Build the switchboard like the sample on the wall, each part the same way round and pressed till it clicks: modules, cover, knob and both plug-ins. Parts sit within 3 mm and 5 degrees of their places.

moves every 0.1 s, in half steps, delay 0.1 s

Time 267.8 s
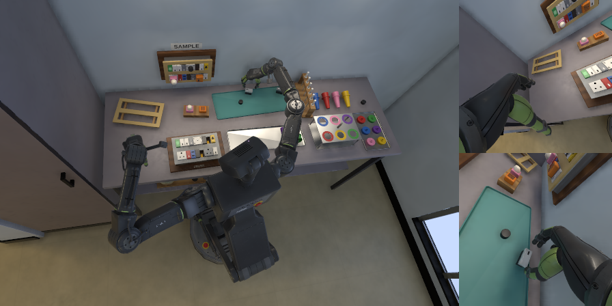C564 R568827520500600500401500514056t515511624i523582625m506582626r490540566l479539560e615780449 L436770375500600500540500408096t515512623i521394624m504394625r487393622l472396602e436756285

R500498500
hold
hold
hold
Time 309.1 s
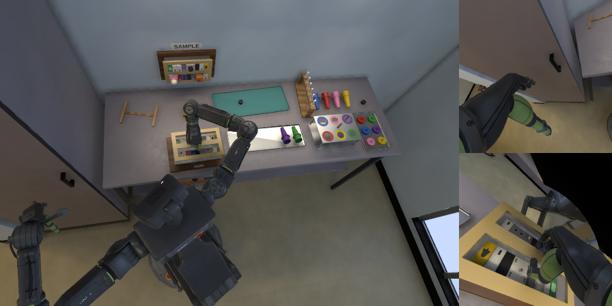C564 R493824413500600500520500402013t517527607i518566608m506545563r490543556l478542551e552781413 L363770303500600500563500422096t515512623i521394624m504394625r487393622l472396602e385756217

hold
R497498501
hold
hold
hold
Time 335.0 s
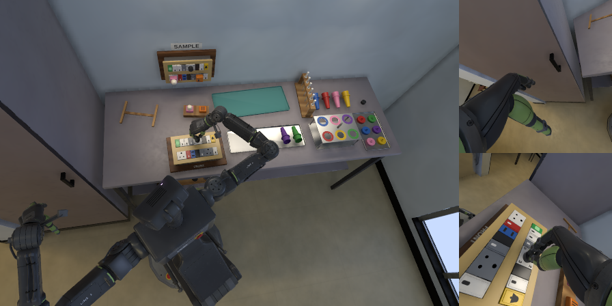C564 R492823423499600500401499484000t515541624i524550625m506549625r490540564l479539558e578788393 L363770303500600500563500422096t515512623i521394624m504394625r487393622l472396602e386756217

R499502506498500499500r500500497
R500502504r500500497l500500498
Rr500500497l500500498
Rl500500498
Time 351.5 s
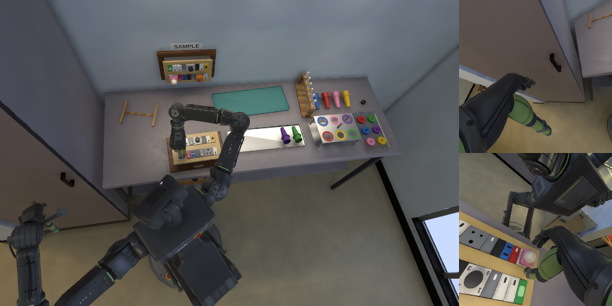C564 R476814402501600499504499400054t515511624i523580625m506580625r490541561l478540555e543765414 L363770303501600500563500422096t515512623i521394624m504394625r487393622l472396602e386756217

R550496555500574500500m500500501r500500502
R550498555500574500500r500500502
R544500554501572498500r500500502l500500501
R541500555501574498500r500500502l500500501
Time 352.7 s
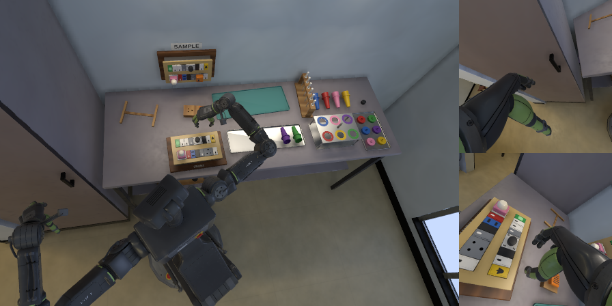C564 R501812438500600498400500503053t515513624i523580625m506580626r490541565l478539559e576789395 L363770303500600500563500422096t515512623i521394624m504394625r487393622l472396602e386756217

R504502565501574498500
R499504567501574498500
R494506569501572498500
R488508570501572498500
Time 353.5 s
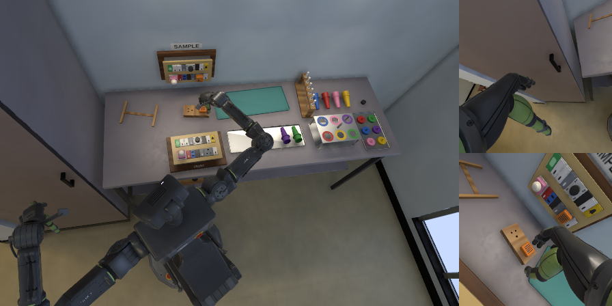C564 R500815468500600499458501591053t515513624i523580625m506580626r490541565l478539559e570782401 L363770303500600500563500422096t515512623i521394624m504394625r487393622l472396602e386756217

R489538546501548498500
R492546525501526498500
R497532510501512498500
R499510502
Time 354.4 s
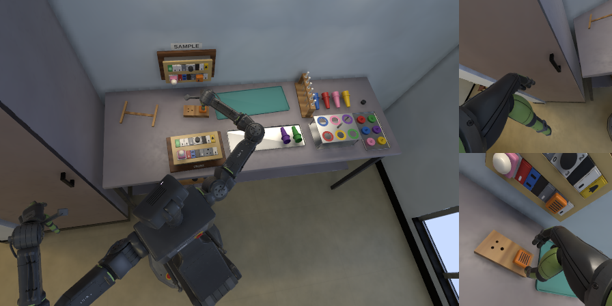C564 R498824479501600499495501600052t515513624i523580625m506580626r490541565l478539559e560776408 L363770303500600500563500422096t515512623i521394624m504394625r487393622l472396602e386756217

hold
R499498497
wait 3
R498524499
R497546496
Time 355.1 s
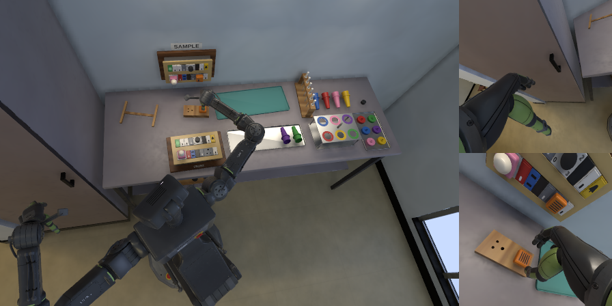C564 R498824479501600499495501600052t515513624i523580625m506580626r490541565l478539559e560776408 L363770303500600500563500422096t515512623i521394624m504394625r487393622l472396602e386756217

R499550497502500501500
R499540497e504518500
R500526500e501520503
R498516499
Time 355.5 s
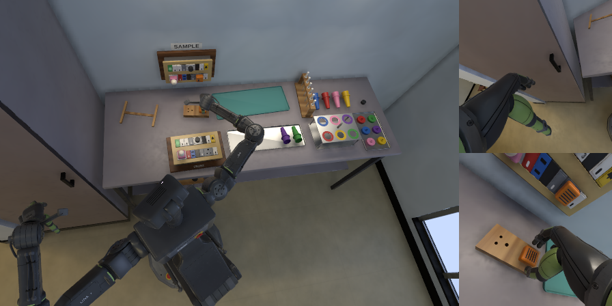C564 R498834478500600500495500600052t515513624i523580625m506580626r490541565l478539559e561779408 L363770304500600500563500422096t515512623i521394624m504394625r487393622l472396602e386756217

R500506500
hold
hold
hold
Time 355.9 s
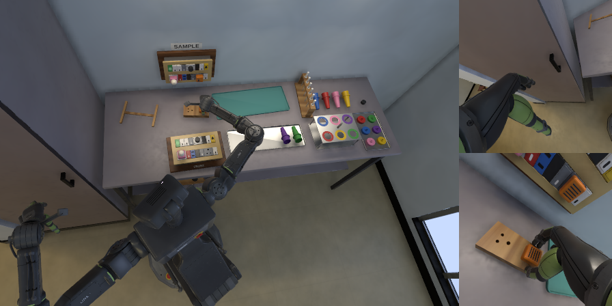C564 R498836478500600500495500600052t515513624i523580625m506580626r490541565l478539559e561781408 L363770303500600500563500422096t515512623i521394624m504394625r487393622l472396602e386756217

hold
R499498497t500512501i501488501m500488500
R499496497
Rt500511500i500488500m500487500
Rt501507498i499495498m500496498
Rt502526492i498487496m499488495r500500498l501501499
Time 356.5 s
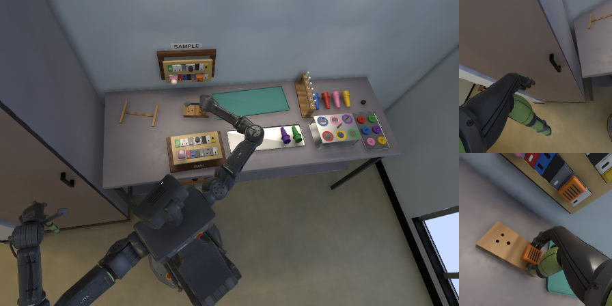C564 R498836478500600500495500600037t515520625i524571626m506571626r490541565l478539559e561781408 L363770303500600500563500422096t515512623i521394624m504394625r487393622l472396602e386756217

Rt505543483i497479493m499481491r500500497l501501497
Rt506547479i497476492m499478490
R500494500t506547478i497474491m499476489r500500497l501500497
R500472500r500500497
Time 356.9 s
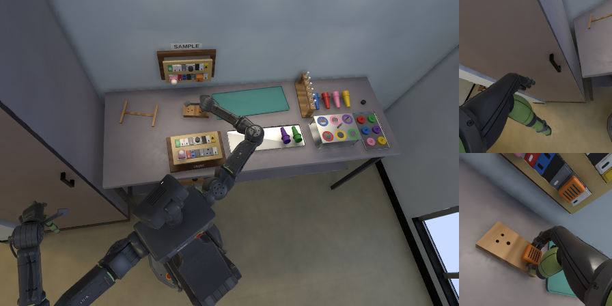C564 R498836478500600500495500600034t515522624i523570625m506570625r490541563l479539557e561781408 L363770303500600500563500422096t515512623i521394624m504394625r487393622l472396602e386756217

R500444500500498500500l500500498
R502414488500490500500r500500497l500500498
R504396471500480500500
R510408438498458499500t504546479r500501497l500501498
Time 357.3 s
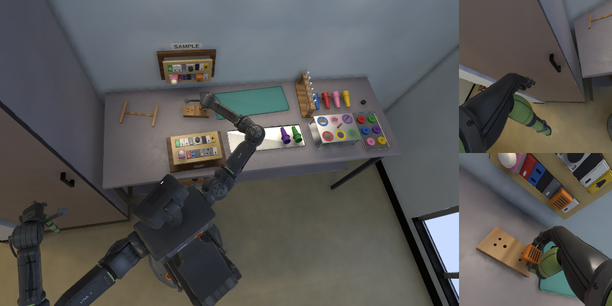C564 R498825477500600500492500600033t515522624i523571626m504570625r490541560l479539554e562780407 L363770304500600500563500422096t515512623i521394624m504394625r487393622l472396602e386756217

R514434408498438499500
R517454394500428500500
R516464391500424500500r499501499l500501499
R516474391498422499500
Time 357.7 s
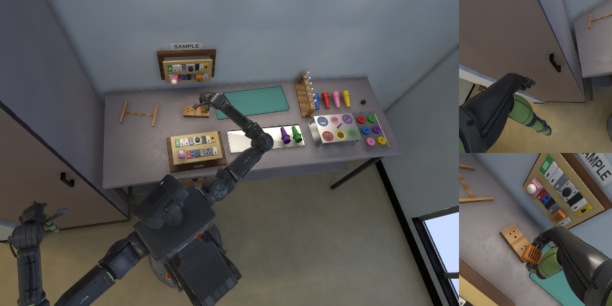C564 R501809460500600500453500588033t515522624i523571626m504570625r490541557l479540552e572785399 L363770303500600500563500422096t515512623i521394624m504394625r487393622l472396602e386756217

R513482392498424499500
R513490392498424499500e521544468
R513494392498424499500
R513500392497422501500
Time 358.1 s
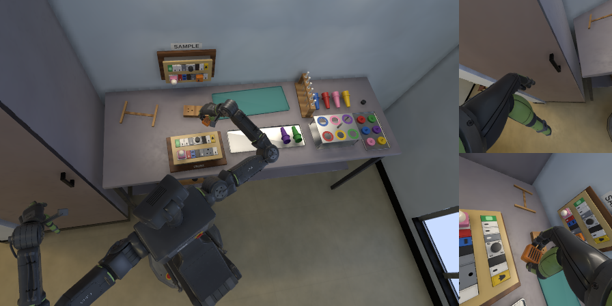C564 R505805436500600501413500549033t515522624i523571626m504570625r490542556l478541551e579794390 L363770303500600500563500422096t515512623i521394624m504394625r487393622l472396602e386756217

R513508392497424501500
R511524400498430499500
R510544415496440498500e508536477
R506556449496462498500
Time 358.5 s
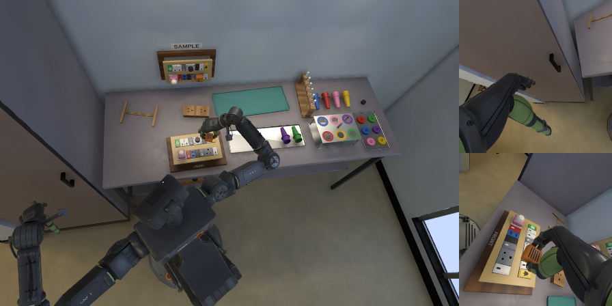C564 R508807413499600502400500496033t515522624i523571626m504570625r490542556l478541551e582802385 L363770303500600500563500422096t515512623i521394624m504394625r487393622l472396602e386756217

R500556482t503546479r500501499l500501500
R499536497
hold
R497502501
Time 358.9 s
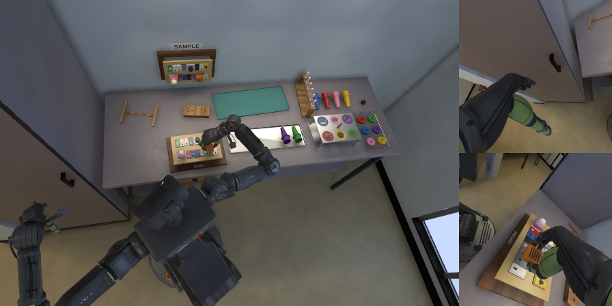C564 R509817407500600500402500479033t514522624i523570626m504570625r490543556l478542551e584807380 L363770303500600500563500422096t515512623i521394624m504394625r487393622l472396602e386756217

R497500501
R497498501500498500500
hold
R499500502500500500500
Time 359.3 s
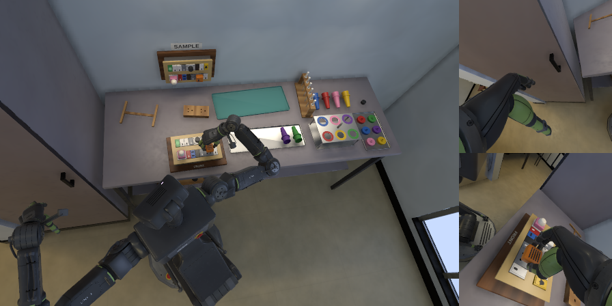C564 R509817406500600500402500479033t513522624i523570626m504570625r490543556l478542551e584807380 L363770303500600500563500422096t515512623i521394624m504394625r487393622l472396602e386756217

R499500502
hold
hold
hold
R496500503
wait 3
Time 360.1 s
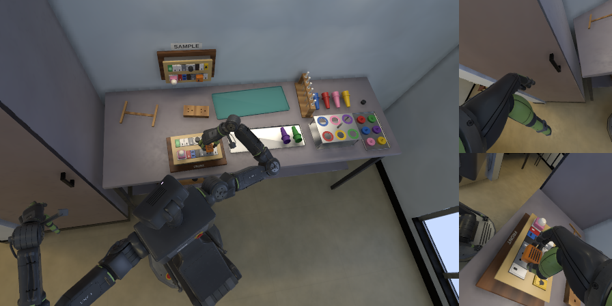C564 R508817407500600500402500479033t513522624i523570626m504570625r490543556l478542551e584807380 L363770303500600500563500422096t515512623i521394624m504394625r487393622l472396602e386757217

R495506502496500498500
R490514502496500495500
R492514503
R495508502
hold
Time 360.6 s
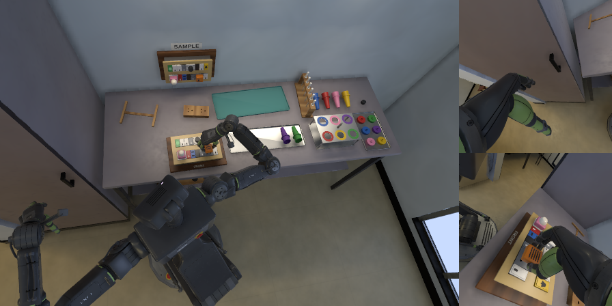C564 R507820407502600498402501479033t513522624i523570626m504570625r490543556l478542551e584806381 L363770303500600500563500422096t515512623i521394624m504394625r487393622l472396602e386757217

R500500500
hold
hold
hold
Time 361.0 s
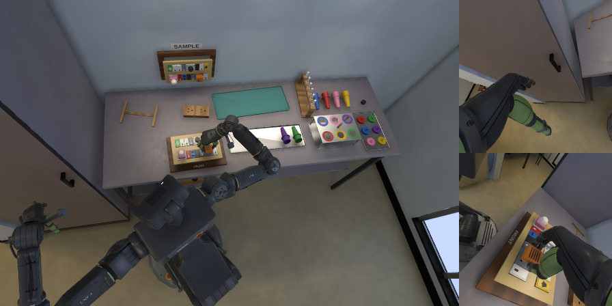C564 R507820407502600498402501479033t513522624i523570626m504570625r490543556l478542551e584806380 L363770303500600500563500422096t515512623i521394624m504394625r487393622l472396602e386757217

R499500502
R502500501499502502500
R502500501
hold
hold
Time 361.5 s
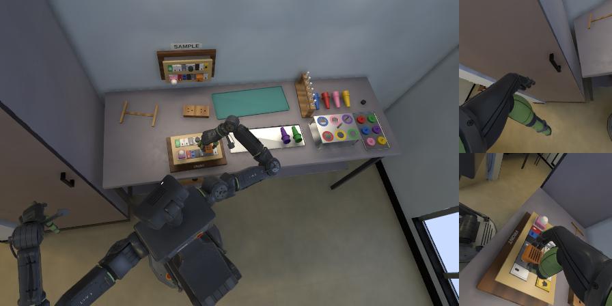C564 R508820407501600498402500480033t513522624i523570626m504570625r490543556l478542551e584807380 L363770303500600500563500422096t515512623i521394624m504394625r487393622l472396602e386757217

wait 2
R499500502499500497500
R499502502
R496504503
R497508501501498498500
R499510502
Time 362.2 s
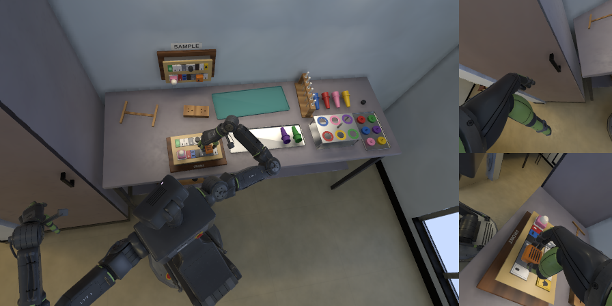C564 R508821407502600498402501480033t513522624i523570626m504570625r490543556l478542551e584807380 L363770303500600500563500422096t515512623i521394624m504394625r487393622l472396602e386756217

R499510502500500500500
R499512502
R499514502
R499512502e500510496
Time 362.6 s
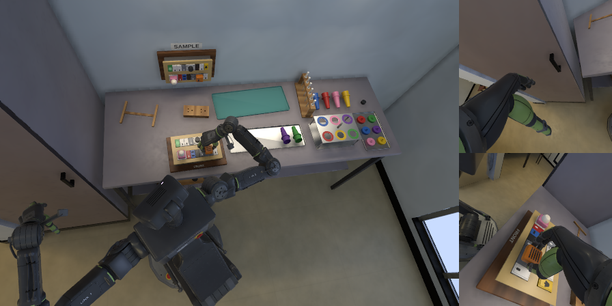C564 R508823407502600498402502479033t513522624i523570625m504570625r490543556l478542551e584807379 L363770303500600500563500422096t515512623i521394624m504394625r487393622l472396602e386756217

R499514502e496510498
hold
R499500502
hold
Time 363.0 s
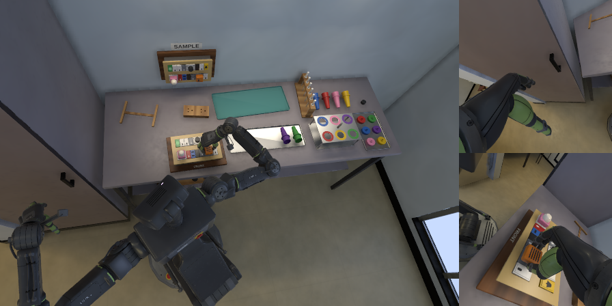C564 R508825406502600498402502479033t513522624i523570625m504570625r490543556l478542551e584808379 L363770303500600500563500422096t515512623i521394624m504394625r487393622l472396602e386756217

hold
hold
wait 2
R498500504500502500500
hold
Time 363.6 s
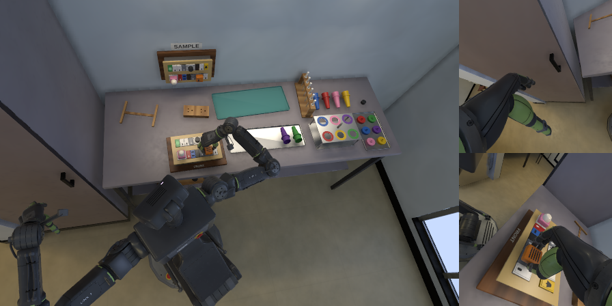C564 R508824406502600498402502479033t513522624i523570625m504570625r490543556l478542551e584808379 L363770303500600500563500422096t515512623i521394624m504394625r487393622l472396602e386756217

R498506504
R498510504t506546479
R500516504
R500520504
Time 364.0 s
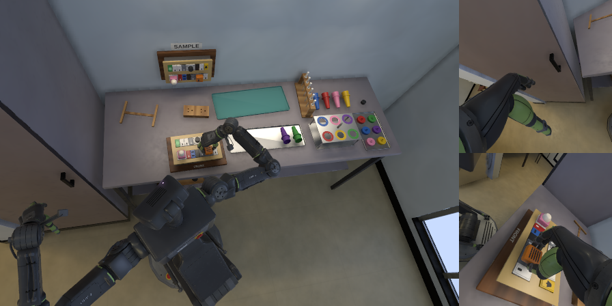C564 R508825407502600498402502480033t513522624i523570625m504570625r490543556l478542551e584808378 L363770303500600500563500422096t515512623i521394624m504394625r487393622l472396602e386756217

R501524503
R501526503
R501528503t508547479
R500530504
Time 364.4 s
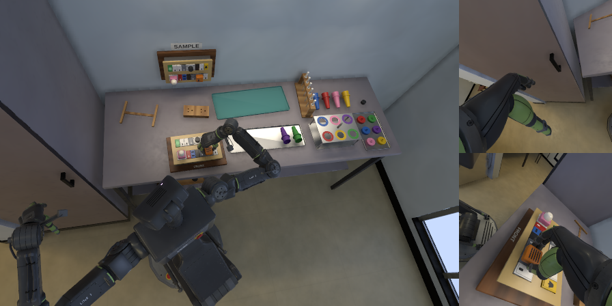C564 R507826406502600499402501480033t513521624i523569625m504569624r490543556l478542551e585809378 L363770303500600500563500422096t515512623i521394624m504394625r487393622l472396602e386756217

hold
hold
R500514504t505538487i499481495m501483494
R498502504t501514498i500494499m500494499
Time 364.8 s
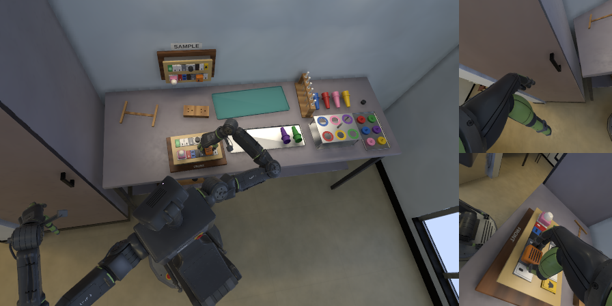C564 R507827406502600499402502480033t513520624i523568625m504569624r490543556l478542551e585808378 L363770303500600500563500422096t515512623i521394624m504394625r487393622l472396602e386756218

R498502504t500499500i499501500m499501500
R499498502t499497500i499503500m499503500
R499476502t499496499i499505500m499505500
R498446499t500485499i500517500m501518500r500498504l501498503
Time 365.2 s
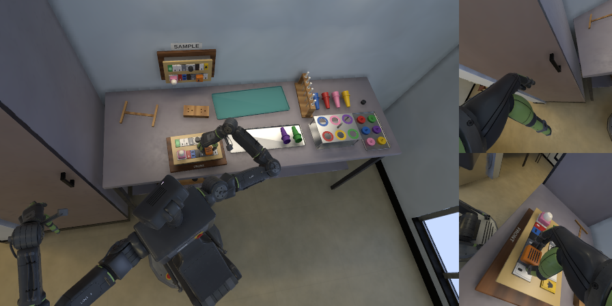C564 R507826407502600498402502480039t513517624i523571625m504572625r490543556l478542551e584808378 L363770303500600500563500422096t515512623i521394624m504394625r487393622l472396602e386756217

R500414487t501480499i500523500m501523500r500499504l500499503e490484528
R503398468499500502500t502485500i501517500m502517500r500498507l500499504e486480531
R505400446t501494500e492480523
R509412430r500500503l501498504e492478520
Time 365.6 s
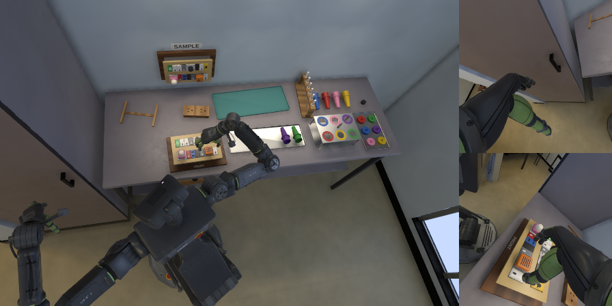C564 R508807402501600498402501480080t514498624i523593626m506594625r490541562l478541555e582804383 L363770303500600500563500422096t515512623i521394624m504394625r487393622l472396602e386756217

R508434437i500501500r500500502e493484517
R506454454497500501500t501501501r500500502l501499503
R501474476
Rr500500501
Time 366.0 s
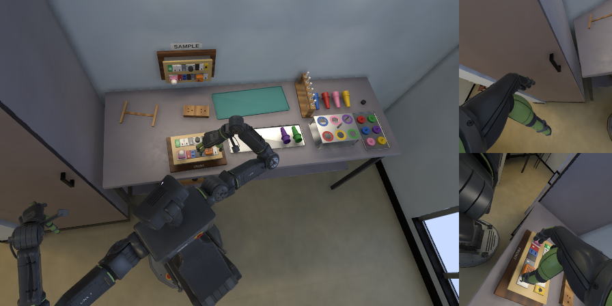C564 R510795391501600498402501481081t515499624i524594626m506594625r490540565l479539558e581800387 L363770303500600500563500422096t515512623i521394624m504394625r487393622l472396602e386756217

hold
hold
hold
hold
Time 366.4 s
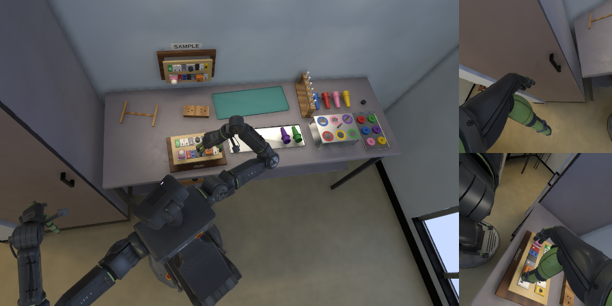C564 R510794390501600498402501481080t515499625i523594626m506594625r490540566l479539559e581800387 L363770303500600500563500422096t515512623i521394624m504394625r487393622l472396602e386756217

hold
hold
hold
hold
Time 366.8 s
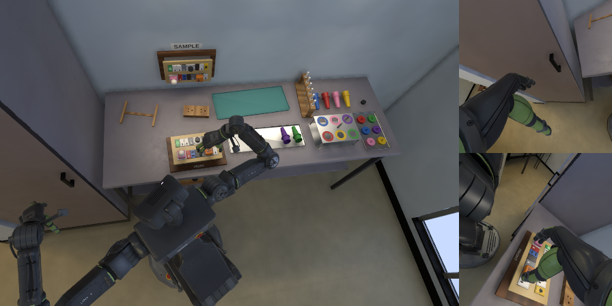C564 R510794390501600497402501481080t515499625i523594626m506594625r490540566l479539559e581800387 L363770303500600500563500422096t515512623i521394624m504394625r487393622l472396602e386756217

hold
hold
hold
hold
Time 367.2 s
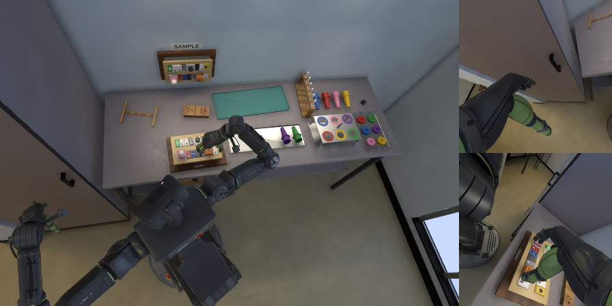C564 R510794390501600497402501481080t515499625i523594626m506594625r490540566l479539559e581800387 L363770303500600500563500422096t515512623i521394624m504394625r487393622l472396602e386756217

done
